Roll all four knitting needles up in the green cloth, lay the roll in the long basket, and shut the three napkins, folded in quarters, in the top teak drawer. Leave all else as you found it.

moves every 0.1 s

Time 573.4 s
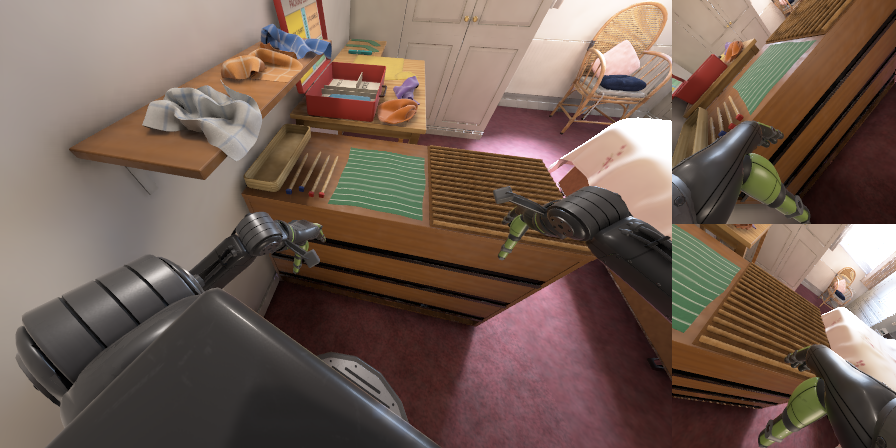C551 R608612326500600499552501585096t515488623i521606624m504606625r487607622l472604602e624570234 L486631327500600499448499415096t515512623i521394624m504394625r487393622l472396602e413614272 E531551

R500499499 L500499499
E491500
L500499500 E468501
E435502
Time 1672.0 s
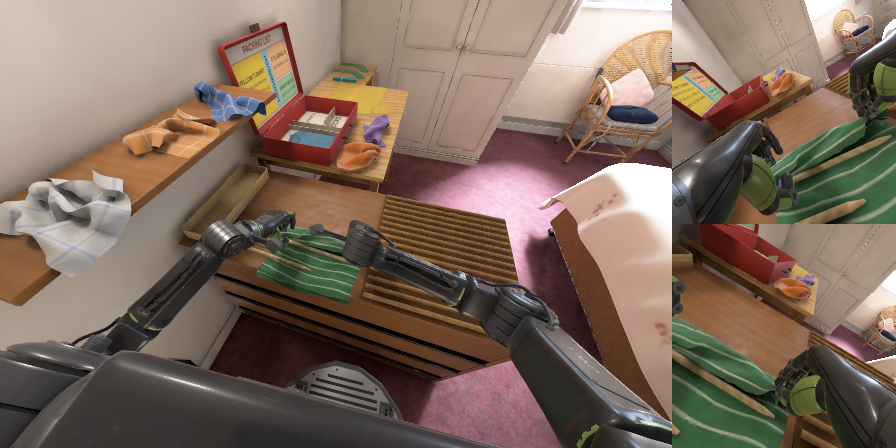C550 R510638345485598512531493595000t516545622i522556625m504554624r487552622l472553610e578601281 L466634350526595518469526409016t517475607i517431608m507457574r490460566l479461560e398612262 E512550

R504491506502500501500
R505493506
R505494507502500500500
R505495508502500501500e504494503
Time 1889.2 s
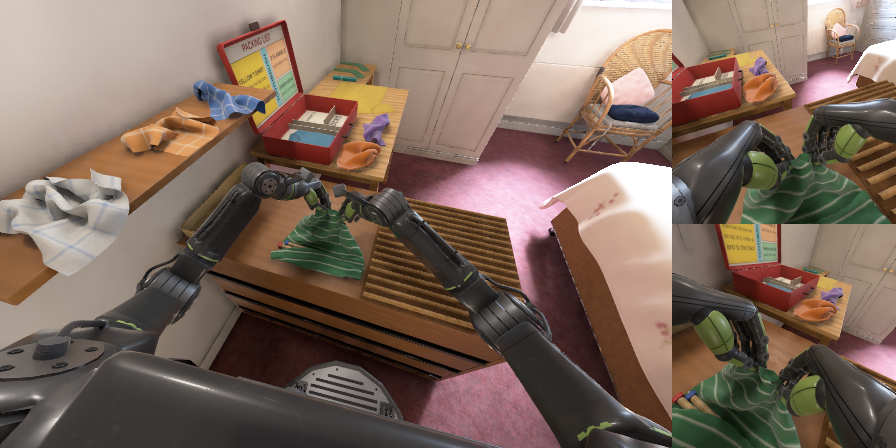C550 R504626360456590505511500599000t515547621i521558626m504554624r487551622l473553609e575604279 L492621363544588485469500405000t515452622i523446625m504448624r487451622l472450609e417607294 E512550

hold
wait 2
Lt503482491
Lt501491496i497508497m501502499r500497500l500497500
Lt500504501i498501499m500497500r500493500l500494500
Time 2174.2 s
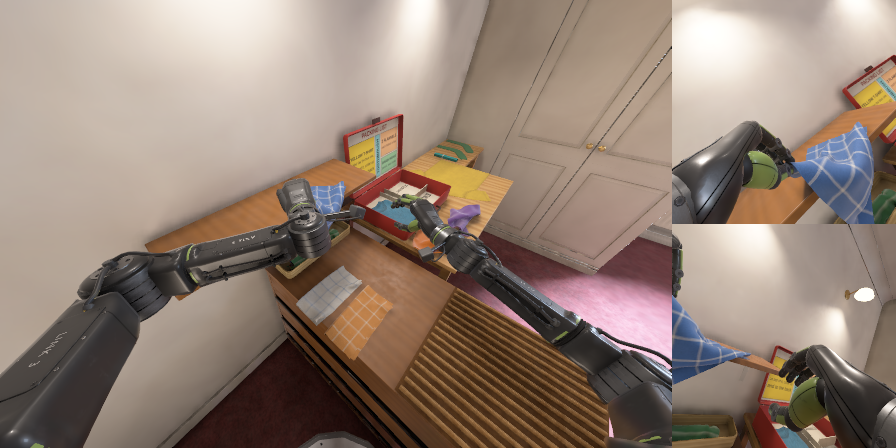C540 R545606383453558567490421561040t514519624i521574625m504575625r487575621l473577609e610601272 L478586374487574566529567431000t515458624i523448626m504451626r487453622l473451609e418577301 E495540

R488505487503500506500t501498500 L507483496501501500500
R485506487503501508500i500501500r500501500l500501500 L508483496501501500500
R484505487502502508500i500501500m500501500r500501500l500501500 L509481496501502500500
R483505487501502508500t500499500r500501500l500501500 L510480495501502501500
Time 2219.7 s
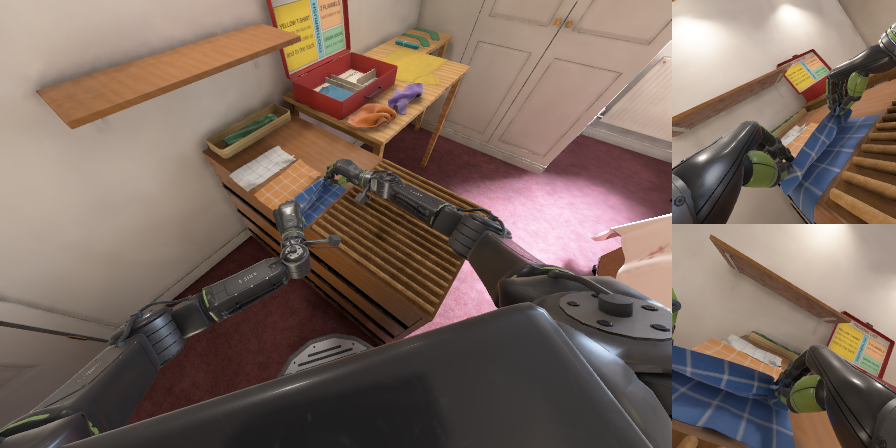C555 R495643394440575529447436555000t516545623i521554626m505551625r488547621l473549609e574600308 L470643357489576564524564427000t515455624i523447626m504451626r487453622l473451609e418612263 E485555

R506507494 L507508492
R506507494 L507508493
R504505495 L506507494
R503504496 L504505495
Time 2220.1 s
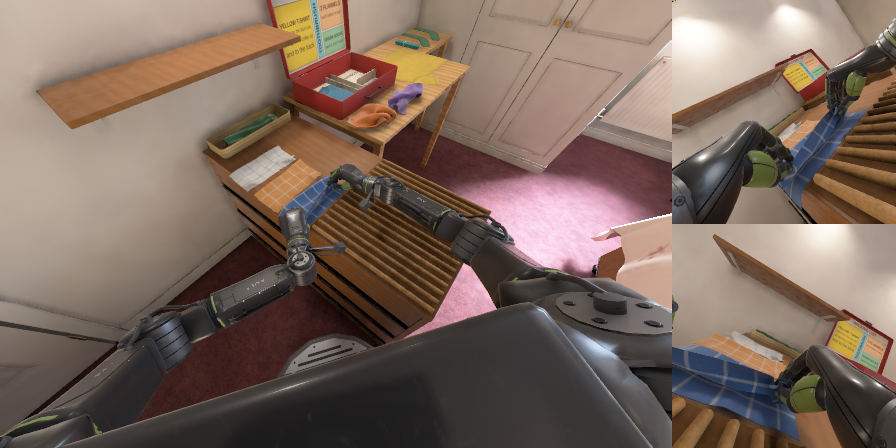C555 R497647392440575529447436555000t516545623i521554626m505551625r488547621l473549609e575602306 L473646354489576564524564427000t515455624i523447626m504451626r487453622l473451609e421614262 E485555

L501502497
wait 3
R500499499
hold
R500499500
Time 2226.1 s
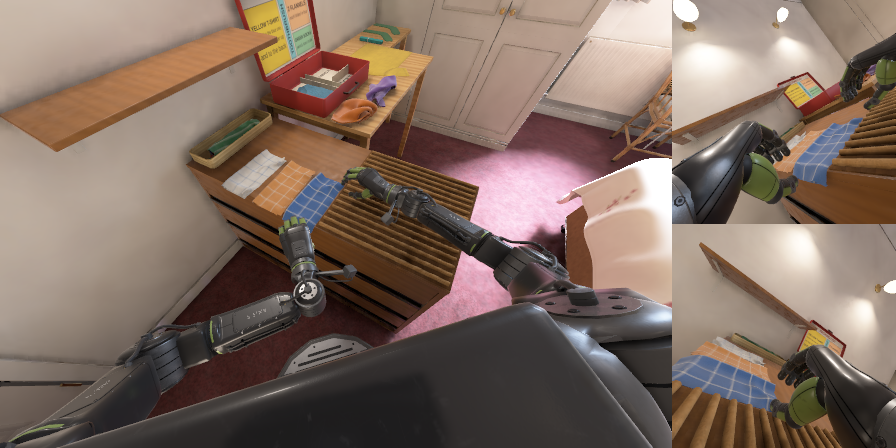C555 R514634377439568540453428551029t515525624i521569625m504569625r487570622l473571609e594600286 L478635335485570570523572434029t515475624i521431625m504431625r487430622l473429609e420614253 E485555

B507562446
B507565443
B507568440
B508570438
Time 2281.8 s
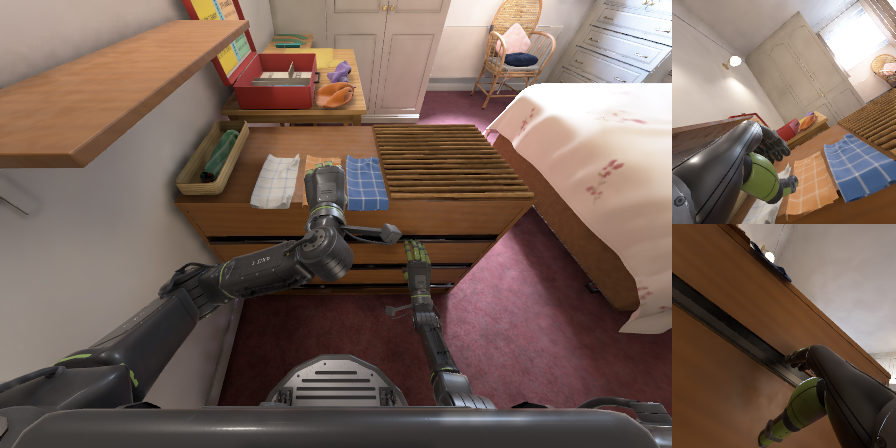C550 R560676356500543590500410543096t515488623i521605625m504606625r487607622l472604602e555632246 L497587348502570572506572430029t515475624i521431625m504431626r487430622l473429609e428606294 E500550

hold
R500499500
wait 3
R500499502
R500500503
R500500504
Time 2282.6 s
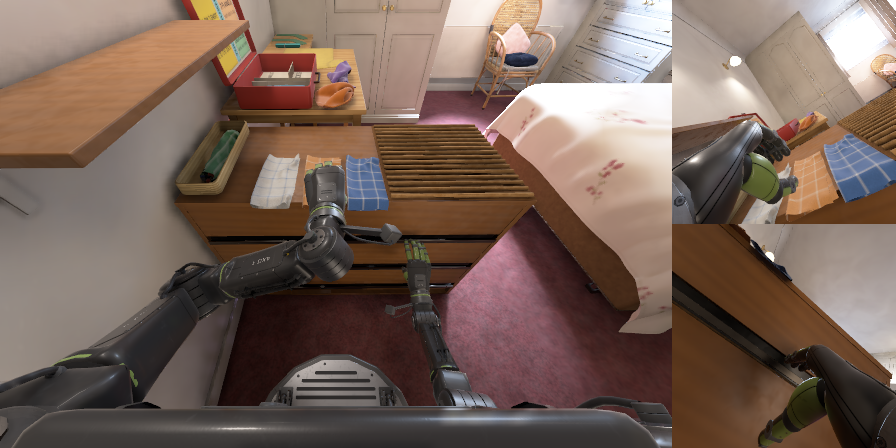C550 R560677357500543590500410543096t515488623i521605625m504606625r487607622l472604602e555632247 L497587348502570572506572430029t515475624i521431625m504431625r487430622l473429609e428606294 E500550

R500500505
R500500506
R500500505
R500500504
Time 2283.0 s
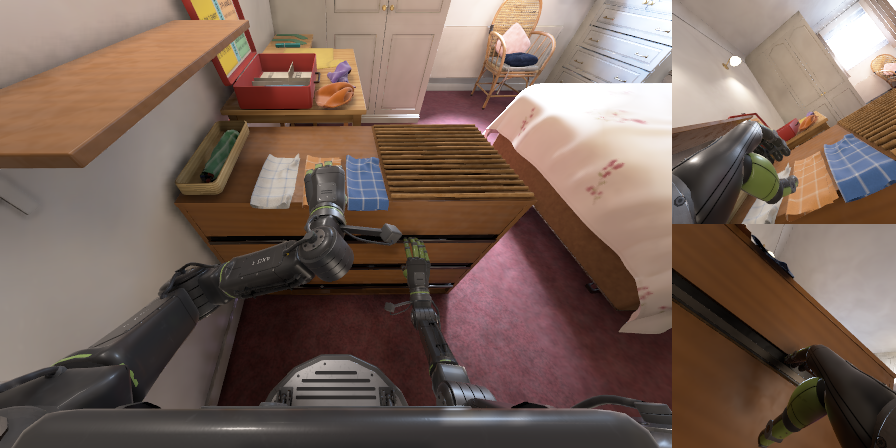C550 R560677359500543590500410543096t515488623i521605625m504606625r487607622l472604602e555632250 L497587348502570572506572430029t515475624i521431625m504431625r487430622l473429609e428606294 E500550

R500501504
R500501505
R500501504
R500501503
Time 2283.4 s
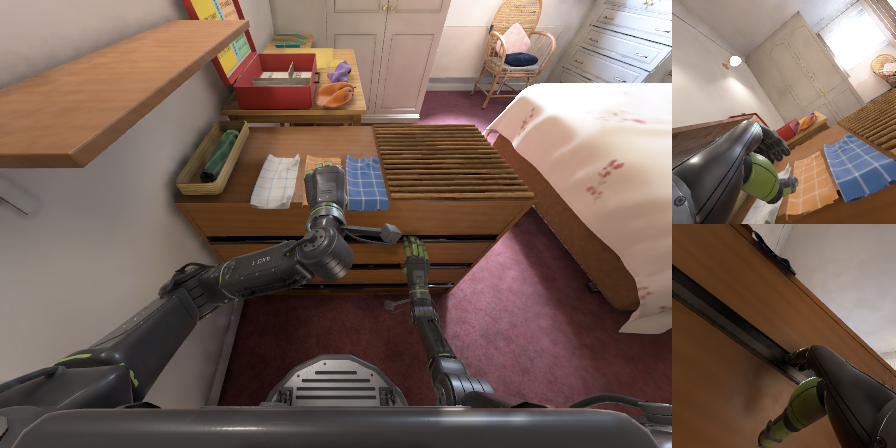C550 R560678361500543590500410543096t515488623i521605624m504606625r487607622l472604602e556631253 L497587348502570572506572430029t515475624i521431625m504431625r487430622l473429609e428606294 E500550

R500500502
R499500501i500501500
hold
hold
R500499500
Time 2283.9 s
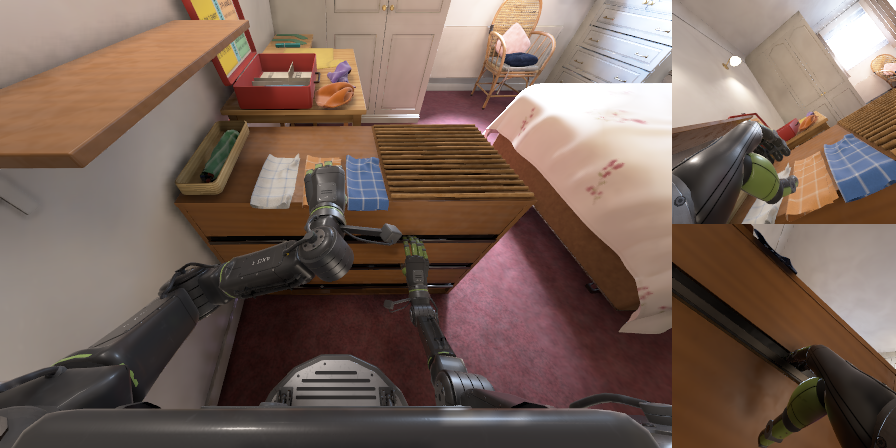C550 R560678362500543590500410543096t515488623i521606624m504606625r487607622l472604602e556631254 L497587348502570572506572430029t515475624i521431625m504431625r487430622l473429609e428606294 E500550

hold
hold
R500499500
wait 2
R500500500
R500501500
R500502500
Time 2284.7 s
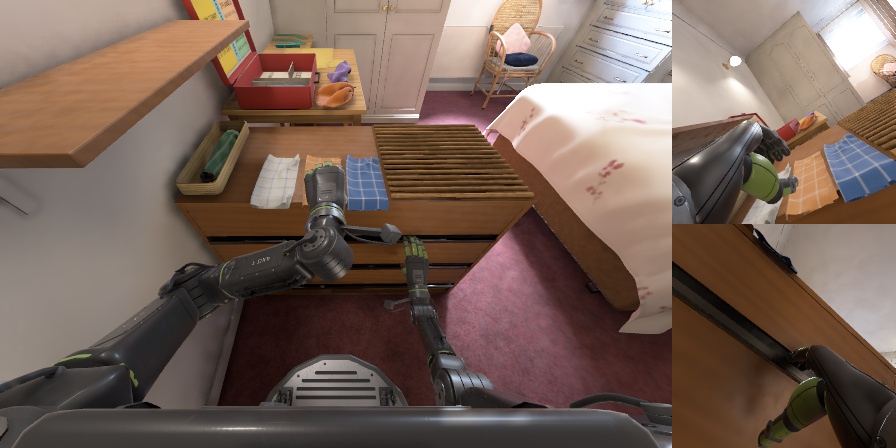C550 R560679362500543590500410543096t515488623i521607624m504606625r487607622l472604602e556631255 L497587348502570572506572430029t515475624i521431625m504431625r487430622l473429609e428606294 E500550

R500503500i500498501
R500503500
R500503500
Ri499496502
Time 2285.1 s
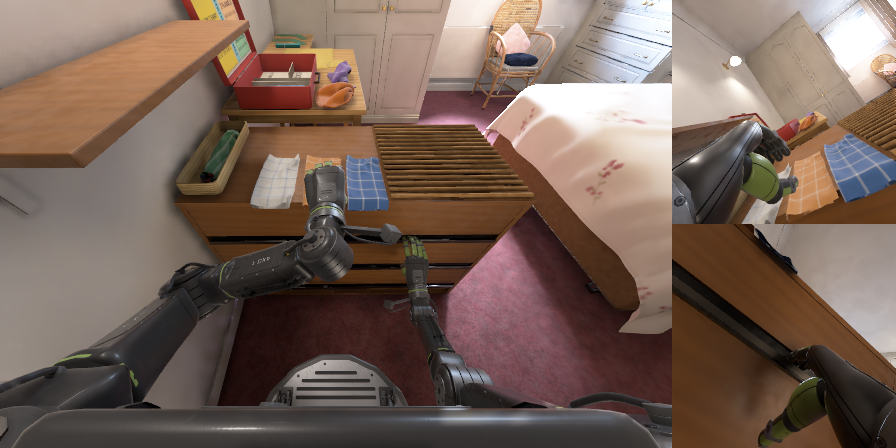C549 R560679362500542591500409542096t515488623i521609623m504607625r487608621l472604602e556630256 L497587348502570572506572430029t515475624i521431625m504431625r487430622l473429609e429606294 E500550

Ri499495502
Ri499494502
hold
R500502499498500500500i500493503m501499501r501498501
R500502499496500500500
R500501498494500500500i500492503
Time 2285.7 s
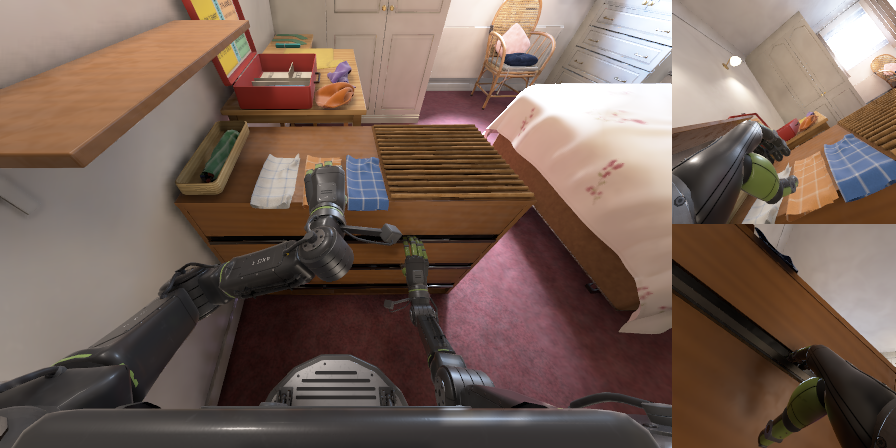C549 R560679362500543590500410543096t515488623i521608623m504607626r488608621l472604602e556631255 L497587348502570572506572430029t515475624i521431625m504431625r487430622l473429609e429606294 E500550

R500501497492500500500i500492503
R499502496491500500500r500498500
R499502496492500500500i499492503m499500500
R499502497493500500500m499500499
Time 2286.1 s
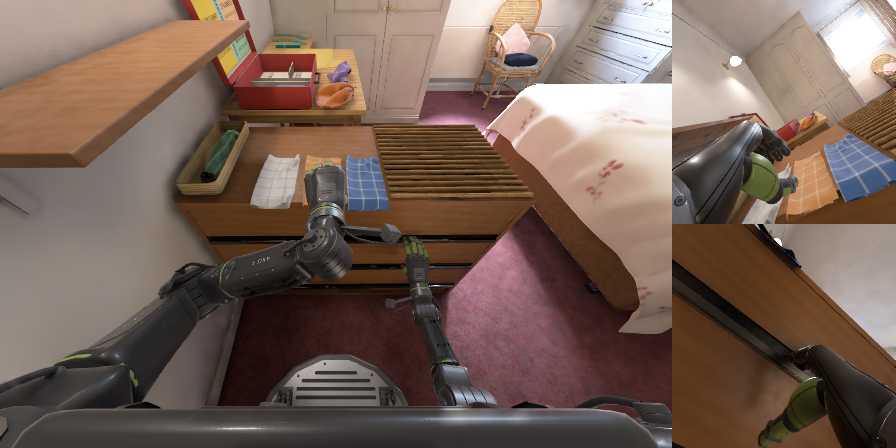C549 R560678361500552585500415552096t515488623i521608624m504606626r488607621l472604602e556632248 L497587348503569572506572431029t515475624i521431625m504431625r487430622l473429609e429606294 E500550

Ri500491503
R500504498r500499501
Ri500490503
Rr499499501
Ri500490503
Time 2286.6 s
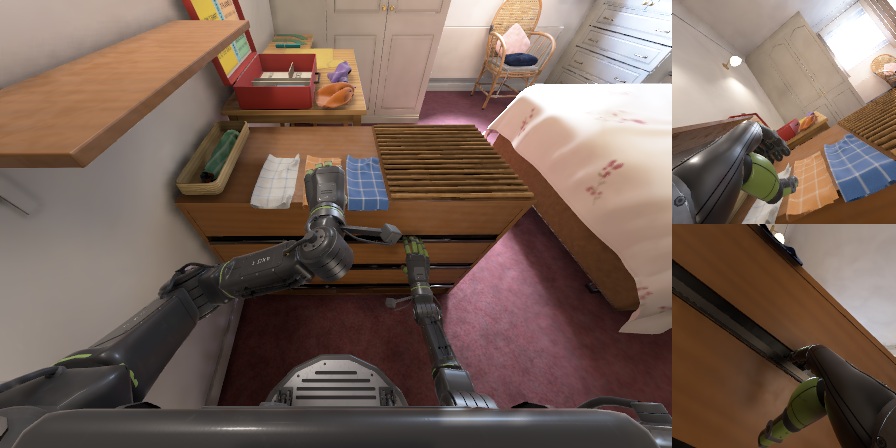C549 R560678361500554584500416554096t515488623i521607624m504606625r487607622l472604602e556632246 L497587348502570572506572431029t515475624i521431625m504431625r487430622l473429609e429606294 E500550

R500503498496500500500
R500503497494500500500r500498500
R500503496493500500500i500489503
R499502496492500500500
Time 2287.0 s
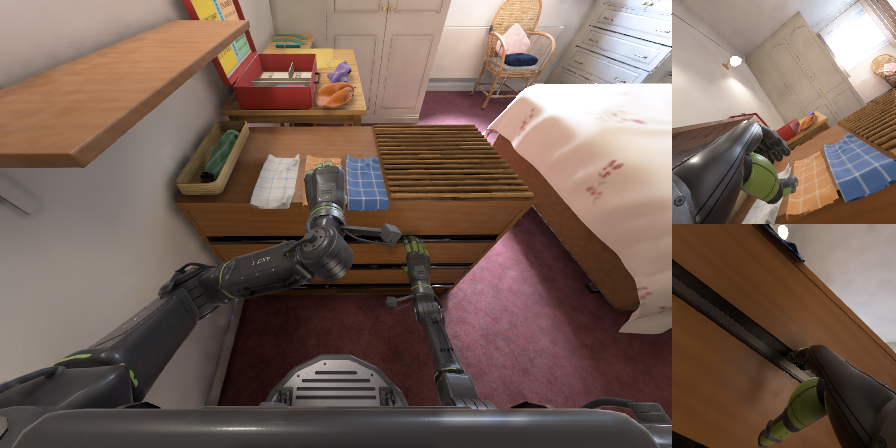C549 R560678360500558581500419558096t515488623i521607624m504606625r487606622l472604602e557632244 L497587348502569572506572431029t515475624i521431625m504431625r487430622l473429609e429606294 E500550

R499503495492500499500
R499503496494500499500
R499504496496500500500r501499500
Ri500488503
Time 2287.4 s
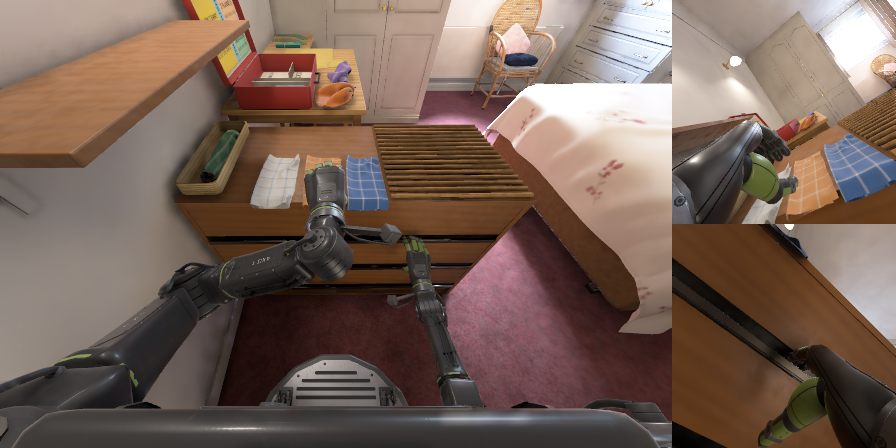C549 R560677360500564577500423564096t515488623i521607624m504606625r487607622l472604602e558633241 L497587348502570572506572430029t515475624i521431625m504431626r487430622l473429609e429606294 E500550

hold
hold
R499504497496500500500
R499503497494500500500i500486504
R500503497493500500500i500485504r500499500
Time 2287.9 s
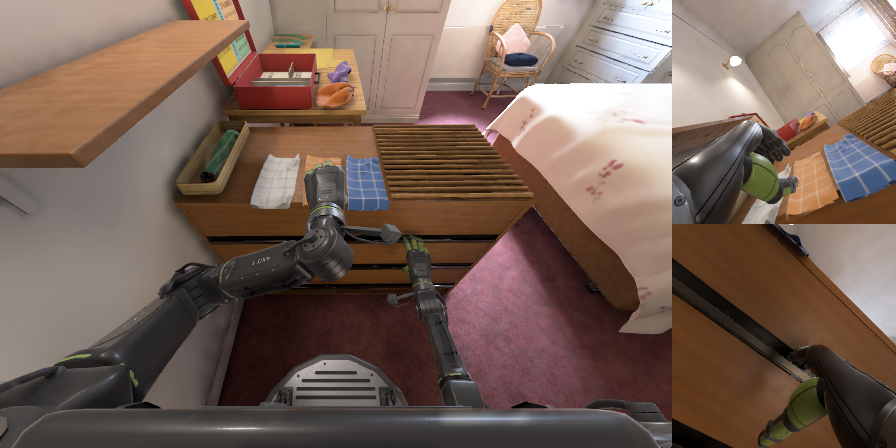C549 R560677359500566575500425566096t515488623i521607624m504606625r488607621l472604602e558633240 L497587348502570572506572430029t515475624i521431625m504431625r487430622l473429609e429606294 E500550

R500503497492500499500m501501500
R499503497492500499500
R499504497493500500500
R499505497
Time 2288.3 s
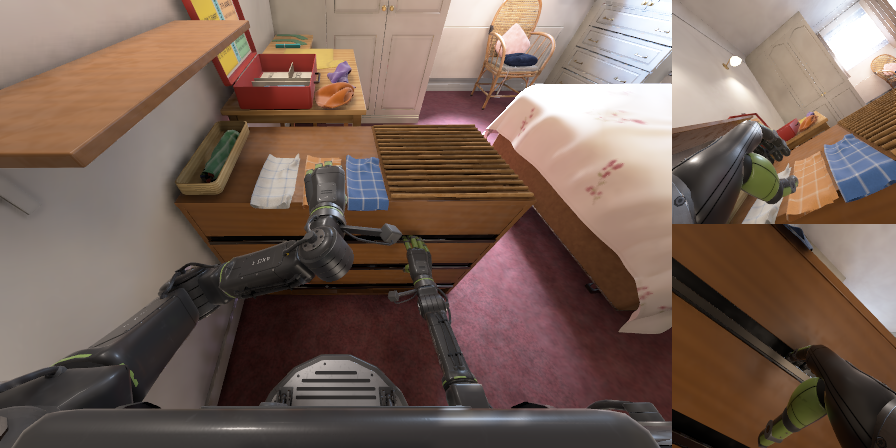C549 R560676359500572569500431572096t515488623i521606624m504605625r488607621l472604602e560632239 L497587348502569572506572431029t515475624i521431625m504431625r487430622l473429609e429606294 E500550

Rm500503500
hold
Rr499499501
hold
R499506497m500503499
R499506495
R500507494
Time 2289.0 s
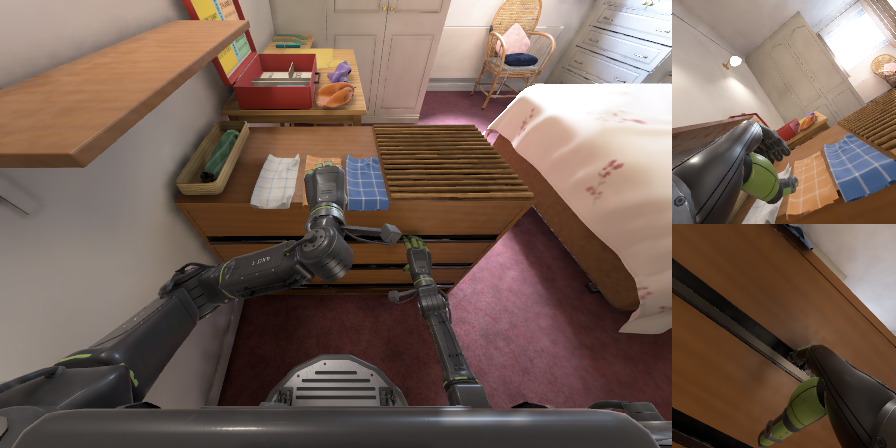C549 R560676358500572569500431572096t515488623i521607624m504606626r487607622l472604602e560632238 L497587348502570572506572430029t515475624i521431625m504431625r487430622l473429609e429606294 E500550

R500507494r501499500
R499507494
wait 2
R499507494r500497501
R500507492
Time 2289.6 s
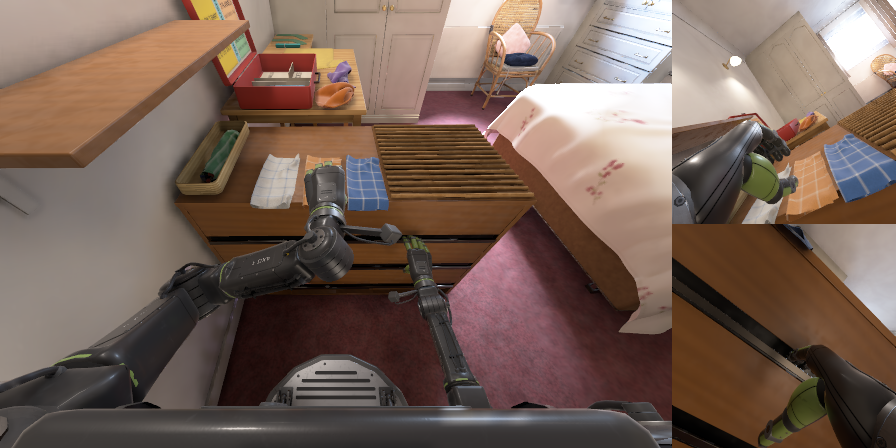C550 R560676358500573569500431573096t515488623i521608623m504608625r487608621l472604602e561632238 L497587348502570572506572430029t515475624i521431625m504431625r487430622l473429609e429606294 E500550

R500507491
R500507491m500499500r501496501
Rr501495501
Rm500497500
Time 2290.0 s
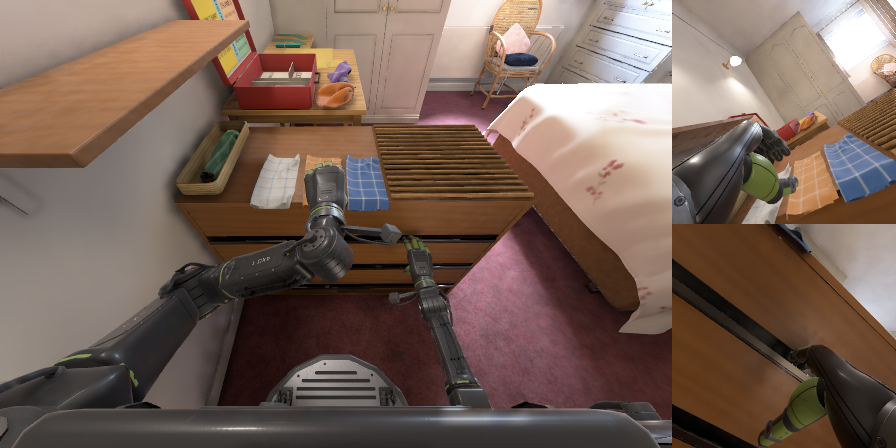C549 R560676357500572569500431572096t515488623i521608623m504610625r488609621l472604602e561632237 L497587348503570572506572430029t515475624i521431625m504431626r487430622l473429609e429606294 E500550

R499509493r500494502
Rm500496500
R500509494m500495501
R500508497m501494501
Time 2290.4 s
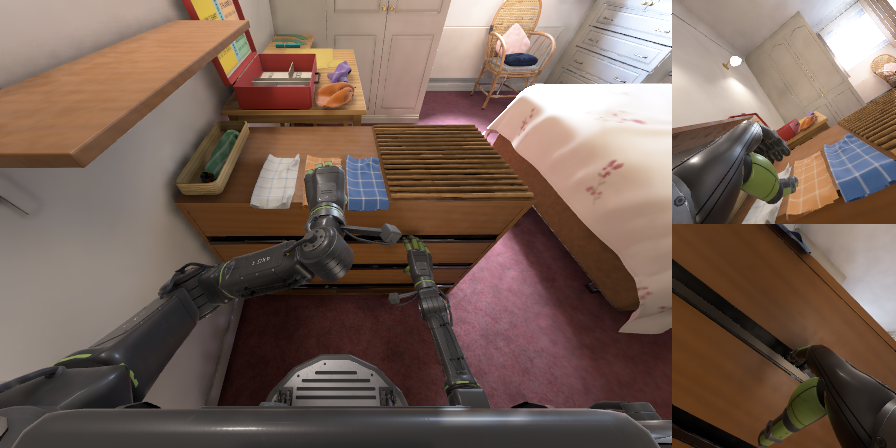C549 R560676357500572569500431572096t515488623i521608623m504610624r487608621l472604602e561632237 L497587348503569572506572431029t515475624i521431625m504431625r487430622l473429609e429606294 E500550

R500507500m501493501r500494502
R500506502
R500506503m500495501r500495501
R500507502496500500500i499486503
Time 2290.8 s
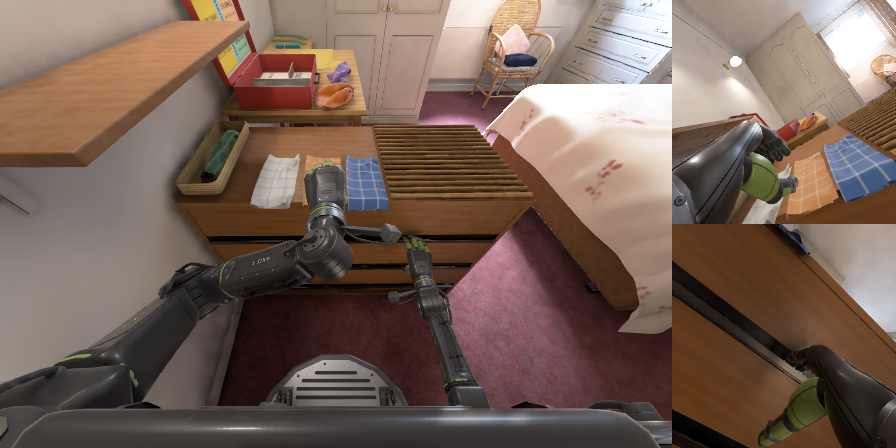C549 R560675358500571570500430571096t515488623i522605624m505605625r488605622l472604602e560633238 L497587348503569572506572431029t515475624i521431625m504431625r487430622l473429609e429606294 E500550

R500508501494500500500
R500509501492500500500i499487503r500498500
R500510501491500500500
R500511500491499500500m500499501r500499500
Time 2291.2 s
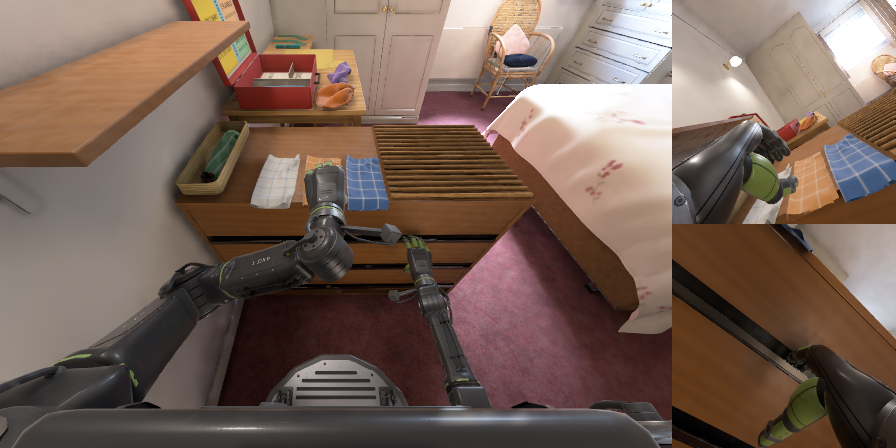C549 R560675358500574567500433574096t515488623i521606624m504605626r488606621l472604602e561632238 L497587348503569572506572431029t515475624i521431625m504431625r487430622l473429609e429606294 E500550

R500511501492499500500
hold
R500509498495500500500m500501500
Rr500499501
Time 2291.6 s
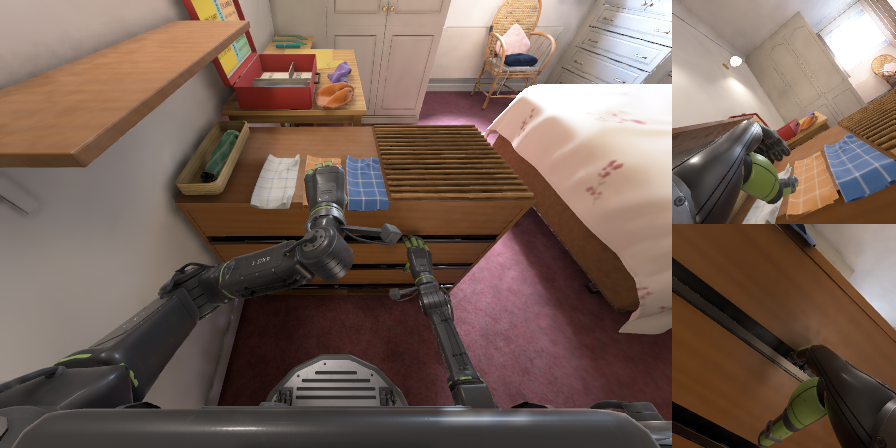C549 R560676359499576565500435576096t515488623i521606624m504604626r488606622l472604602e563632238 L497587348503569572506572431029t515475624i521431625m504431625r487430622l473429609e429606294 E500550

R500509498m500502499
hold
R500510497r500499500
R500512495m499503499
R500513494
R500513493
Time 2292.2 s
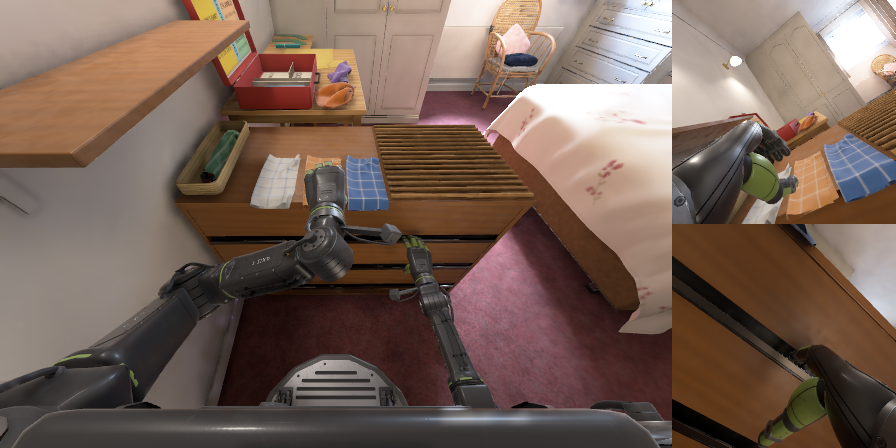C549 R560676358499576565500435576096t515488623i521608623m504606625r487608621l472604602e563632238 L497587348503569572506572431029t515475624i521431625m504431626r487430622l473429609e429606294 E500550

hold
R500512494i500482505
Rr500496501
Rm500499500r500495501
Rm501499500
R500513493r501494502
R500514491i501481505m501498500
R500515490
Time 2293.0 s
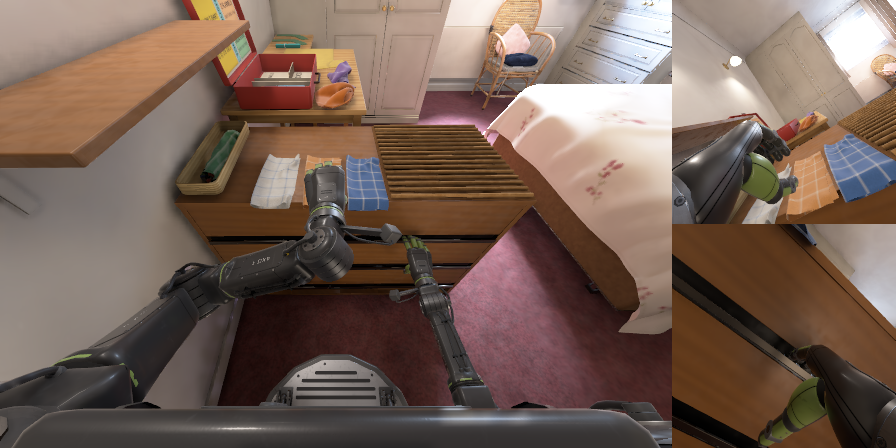C549 R560677358499576565500435576096t515488623i521611622m504609624r488610621l472604602e563632238 L497587348503569572506572431029t515475624i521431625m504431625r487430622l473429609e429606294 E500550

R500516490m500497501r500492503
Rm500496501r500491503
R499515490m500495501r500489503
Rm500494501r500488503
Rm500493502
Rr500487503
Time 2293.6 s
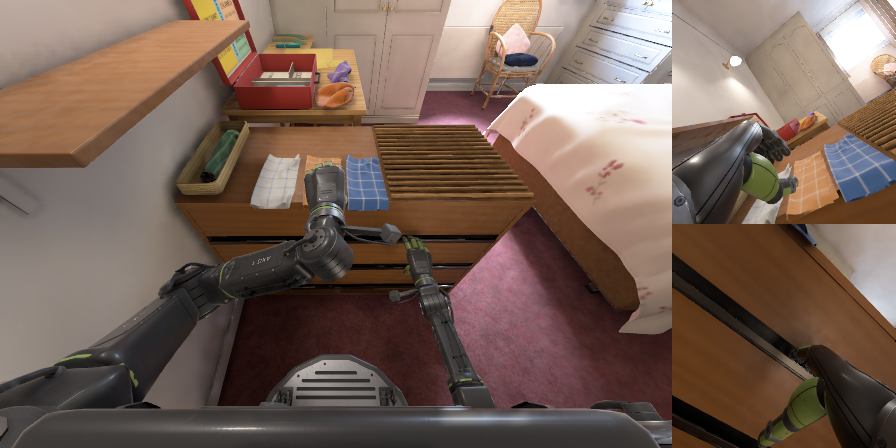C549 R560677357499576565500435576096t515488623i521612621m504609625r487611620l472604602e563632237 L497587348503569572506572431029t515475624i521431625m504431626r487430622l473429609e429606294 E500550

R500515489m500493502r500486503
R500516488m500492501
R500517486r501485503
R500518485m500491501
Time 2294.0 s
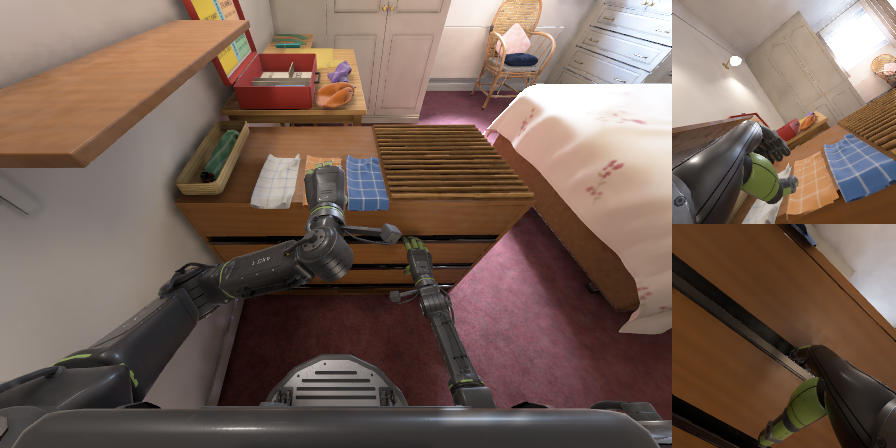C550 R560677357499576565499435576096t515488623i521612621m504609625r487610620l472604602e563632237 L497587348503570572506572430029t515475624i521431625m504431625r487430622l473429609e429606294 E500550

Rr501484504
R499518487
Rm500491502r500483504
Rm500490502
Rr501482504
Rr501481504
R500519486m500490501
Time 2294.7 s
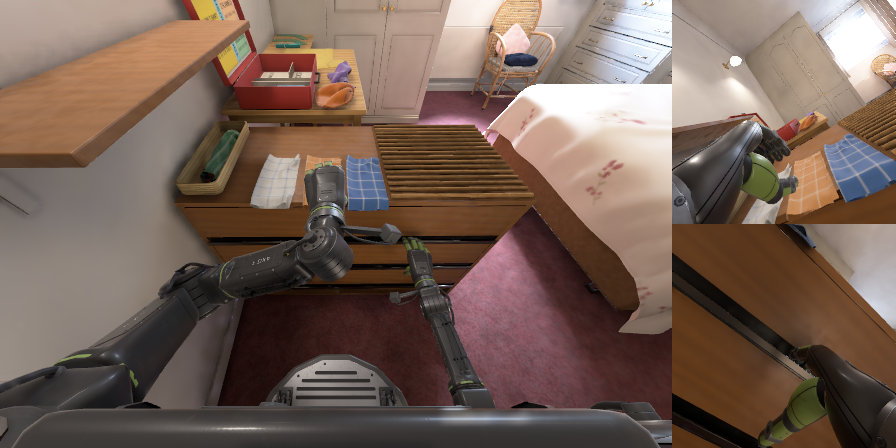C549 R560677356499576565499435576096t515488623i521611622m504608625r487609621l472604602e563632236 L497587348503569572506572431029t515475624i521431625m504431625r487430622l473429609e429606294 E500550

R500519485m500489501r501481504
R500519484r501480504
R500519485r501480504
R500519486r501479504
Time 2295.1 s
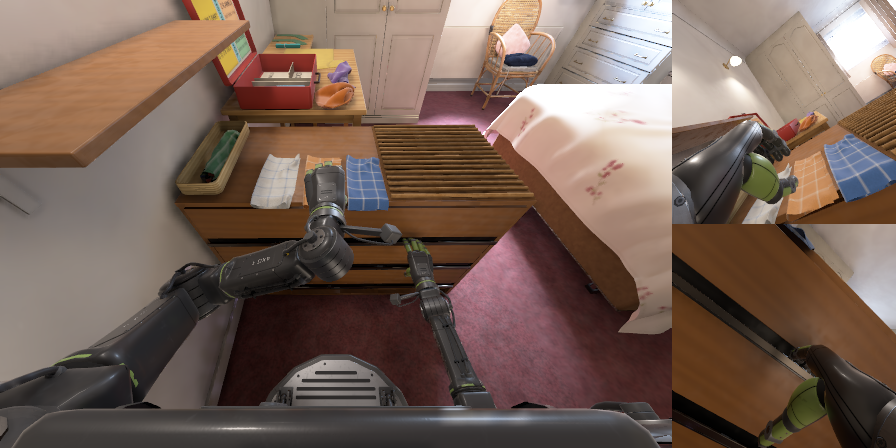C549 R560677355500575566499434575096t515488623i521611622m504607625r487609621l472604602e563632235 L497587348503569572506572431029t515475624i521431625m504431625r487430622l473429609e429606294 E500550

hold
Rr501479504
Rm500489502
Rr501478504
hold
Rr501478504
Rr501478504
Rr501477504
R499520488
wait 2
Rm501490501
R500520487
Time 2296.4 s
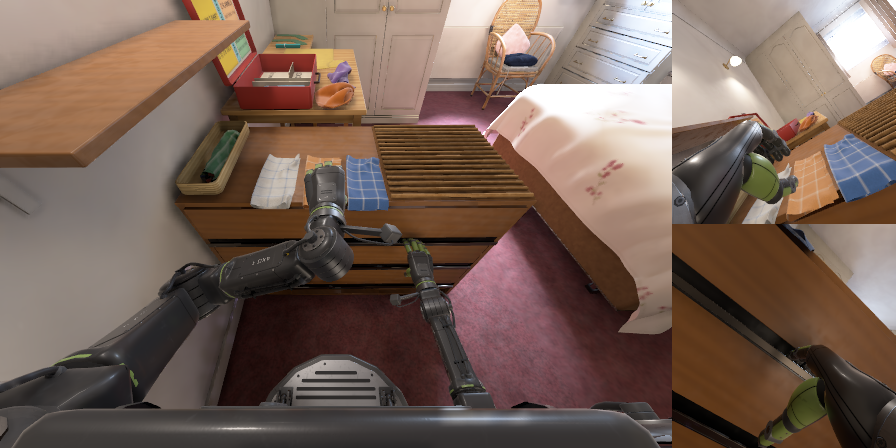C549 R560677355500575566499434575096t515488623i521610622m504606625r487608621l472604602e563632235 L497587348503569572506572431029t515475624i521431625m504431625r487430622l473429609e429606294 E500550

R500520486r501477503
R499520484r501476503
R499520483
R499520482
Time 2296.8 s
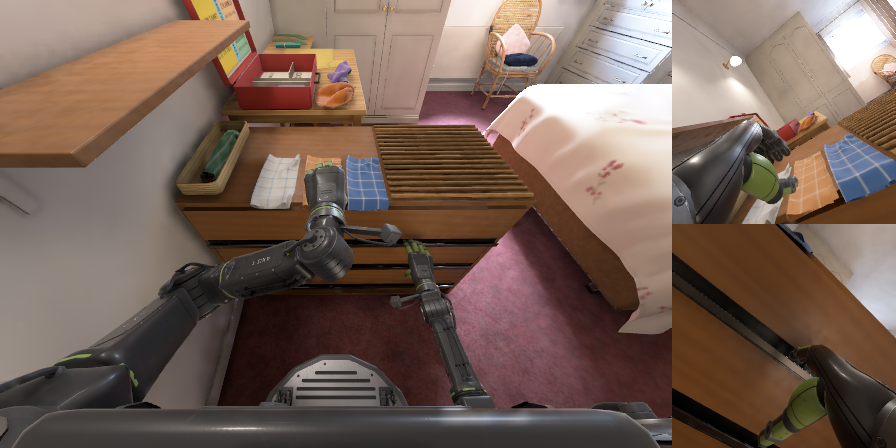C549 R560676353500575566499434575096t515488623i521610622m504606625r487607621l472604602e563632234 L497587348503569572506572431029t515475624i521431625m504431625r487430622l473429609e429606294 E500550

R499520481m500491501
R499520481
R499520481r501477504
R499520480m500492501
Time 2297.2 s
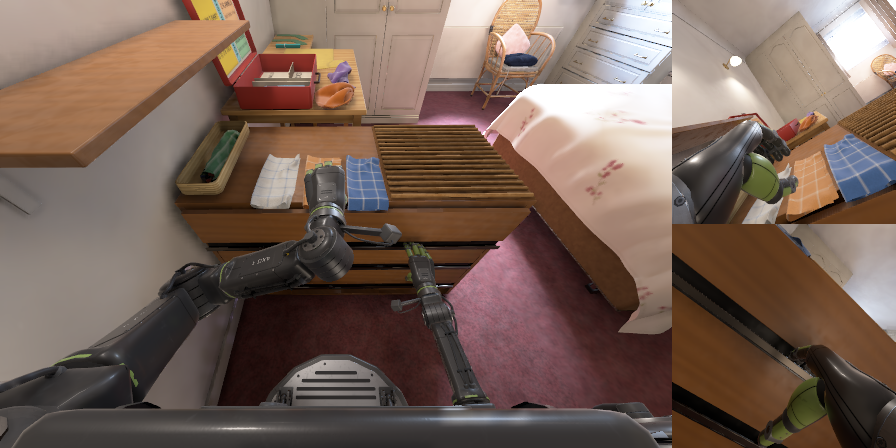C549 R560676351500575566499434575096t515488623i521610622m504606625r487607621l472604602e563632231 L497587348503569572506572431029t515475624i521431625m504431625r487430622l473429609e429606294 E500550

R499520479
R499520478
R499520478
R499520478
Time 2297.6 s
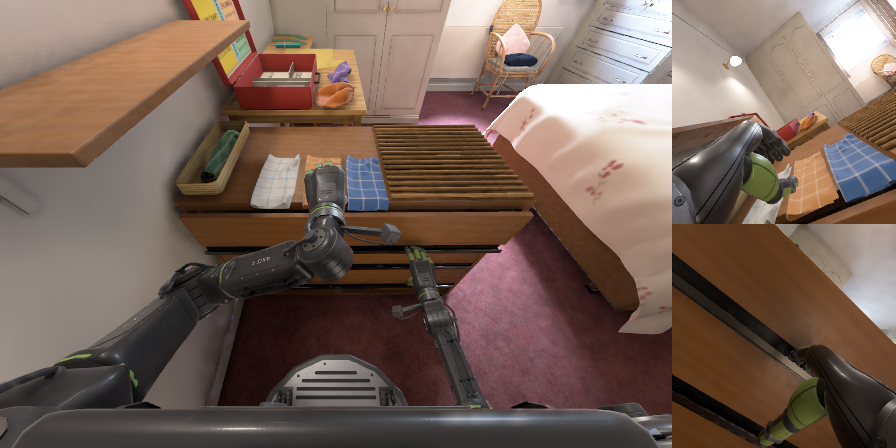C549 R560676347500575566499434575096t515488623i521610622m504606625r487607621l472604602e563632227 L497587348503569572506572431029t515475624i521431625m504431625r487430622l473429609e429606294 E500550

R499520478
R499520477m501492501
R499520477r502476504
R499520477m501493501
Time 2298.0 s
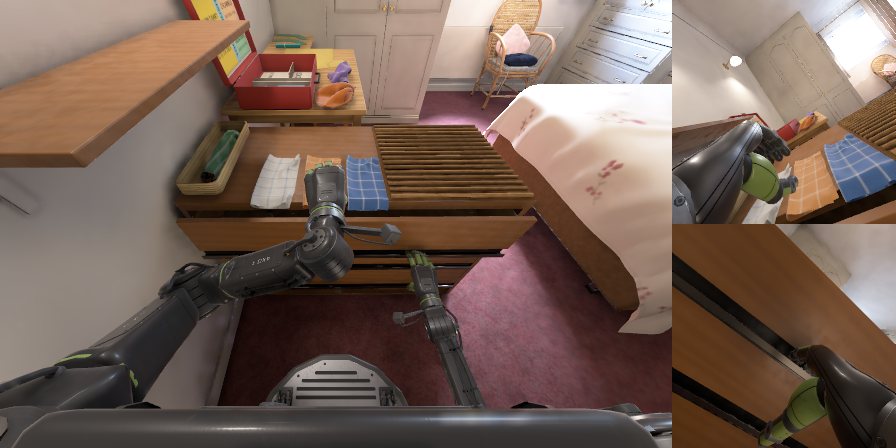C549 R561676343500575566499434575096t515488623i521610622m504606625r487607621l472604602e563631223 L497587348503569572506572431029t515475624i521431625m504431625r487430622l473429609e429606294 E500550

R499520477
R499520477
R499520477
R499520477r501475503
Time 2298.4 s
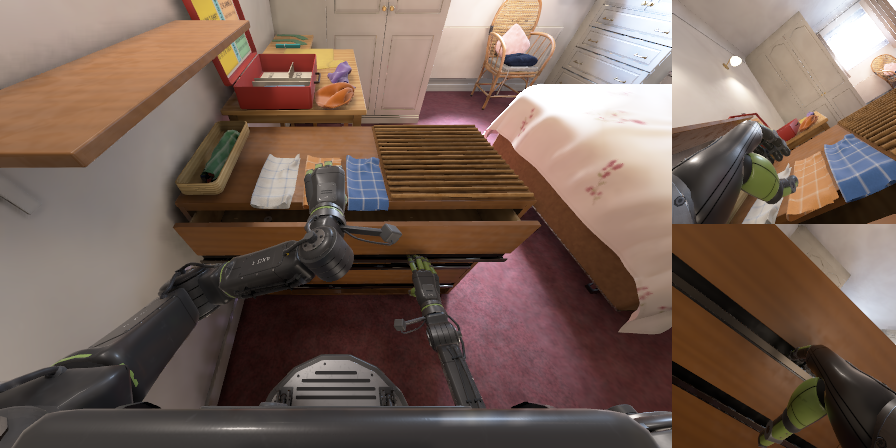C549 R561676338500575566499434575096t515488623i521610622m504606625r488608621l472604602e563630219 L497587348503569572506572431029t515475624i521431625m504431625r487430622l473429609e429606294 E500550

R499520477i501481505
R498520477m500493501
R498520478
R499520478
